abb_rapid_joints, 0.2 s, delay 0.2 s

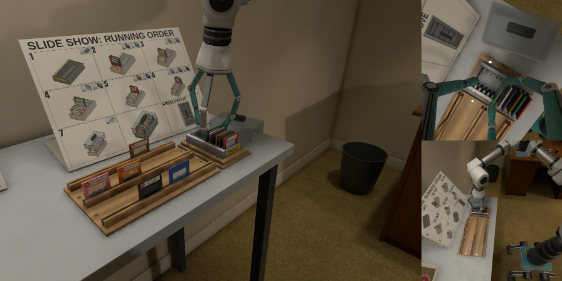R joints 119 46 -123 93 -79 70 44, 593 -222 60, 12 -1 -99, -99 5 -12, 56, tips 0 -34 200, 30 17 200, -29 17 200. Torso joints 301. Base. Camera 153 262 350, 60 -67 -45, -75 -67 0
MoveAbsJ [118.7,46.1,-123.0,92.7,-79.2,69.9,44.1], vmax, fine, tool0;
g_MoveTo 56.1;
Set_thumb [0.0,-34.4,199.5];
Set_index [30.3,17.4,199.6];
Set_middle [-29.4,16.9,199.8];
Set_torso [301.4];
Set_base [0.0,0.0,0.0];

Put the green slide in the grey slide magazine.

g_MoveTo 59.9;
Set_thumb [0.0,-38.0,199.5];
Set_index [29.9,19.5,199.6];
Set_middle [-30.5,19.0,198.5];
